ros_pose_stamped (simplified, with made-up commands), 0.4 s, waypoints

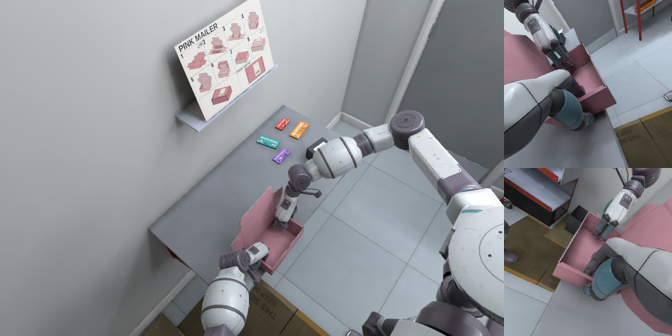R 611 -108 899, 0 -11 -99, 3 99 -11, 17, tips 22 39 153, 30 74 152, 6 78 154. L 595 113 871, 0 2 -100, -7 100 2, 4, tips 20 -45 152, 30 -68 152, 6 -70 152. Base. Camera 259 449 2212, 41 -42 -81, -76 -64 -5
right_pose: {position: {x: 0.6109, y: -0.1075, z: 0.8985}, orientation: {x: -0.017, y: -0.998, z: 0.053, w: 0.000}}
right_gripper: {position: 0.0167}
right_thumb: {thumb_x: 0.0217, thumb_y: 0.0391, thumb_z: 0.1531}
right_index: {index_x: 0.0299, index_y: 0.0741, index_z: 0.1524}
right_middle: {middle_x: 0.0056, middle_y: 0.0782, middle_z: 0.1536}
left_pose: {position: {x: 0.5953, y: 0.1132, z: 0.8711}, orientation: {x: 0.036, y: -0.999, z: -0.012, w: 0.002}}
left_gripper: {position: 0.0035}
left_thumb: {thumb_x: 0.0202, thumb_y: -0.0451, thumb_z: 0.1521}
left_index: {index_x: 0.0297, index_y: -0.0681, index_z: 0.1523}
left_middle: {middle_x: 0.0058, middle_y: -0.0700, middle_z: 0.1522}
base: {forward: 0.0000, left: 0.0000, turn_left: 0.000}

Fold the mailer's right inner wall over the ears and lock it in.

right_pose: {position: {x: 0.6116, y: -0.1078, z: 0.8882}, orientation: {x: -0.019, y: -0.981, z: 0.191, w: 0.004}}
right_gripper: {position: 0.0066}
right_thumb: {thumb_x: 0.0247, thumb_y: 0.0674, thumb_z: 0.1423}
right_index: {index_x: 0.0297, index_y: 0.0658, index_z: 0.1503}
right_middle: {middle_x: 0.0057, middle_y: 0.0719, middle_z: 0.1519}
left_pose: {position: {x: 0.5947, y: 0.1142, z: 0.8616}, orientation: {x: 0.035, y: -0.999, z: -0.014, w: 0.004}}
left_gripper: {position: 0.0000}
left_thumb: {thumb_x: 0.0244, thumb_y: -0.0714, thumb_z: 0.1420}
left_index: {index_x: 0.0292, index_y: -0.0554, index_z: 0.1471}
left_middle: {middle_x: 0.0061, middle_y: -0.0639, middle_z: 0.1502}
base: {forward: 0.0000, left: -0.0001, turn_left: 0.000}
